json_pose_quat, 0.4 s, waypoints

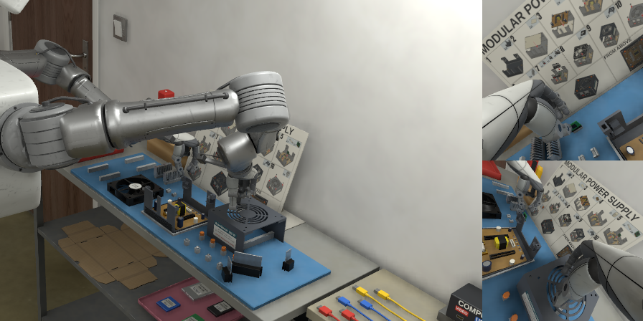R 644 -173 111, 0 0 -100, 87 49 0, 9, tips 17 33 123, 18 69 123, 7 47 80, -11 43 71. L 706 121 80, 9 -1 -100, -100 2 -9, 17, tips 16 -34 135, 25 -67 136, 7 -67 135, -11 -43 71. Base. Camera -435 -1270 922, 64 65 -41, 74 -67 9
{"right": {"position": [0.644, -0.173, 0.111], "rotation": [0.001, 0.505, 0.863, 0.001], "gripper": 0.009, "thumb": [0.017, 0.033, 0.123], "index": [0.018, 0.069, 0.123], "middle": [0.007, 0.047, 0.080], "ring": [-0.011, 0.043, 0.071]}, "left": {"position": [0.706, 0.121, 0.080], "rotation": [0.028, -0.701, 0.712, -0.032], "gripper": 0.017, "thumb": [0.016, -0.034, 0.135], "index": [0.025, -0.067, 0.136], "middle": [0.007, -0.067, 0.135], "ring": [-0.011, -0.043, 0.071]}, "base": [0.000, 0.000, 0.000]}

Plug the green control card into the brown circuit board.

{"right": {"thumb": [0.017, 0.033, 0.122], "index": [0.018, 0.068, 0.124], "middle": [0.007, 0.047, 0.081]}, "left": {"position": [0.708, 0.120, 0.051], "rotation": [0.029, -0.695, 0.718, -0.032], "thumb": [0.015, -0.034, 0.135], "ring": [-0.011, -0.043, 0.072]}}
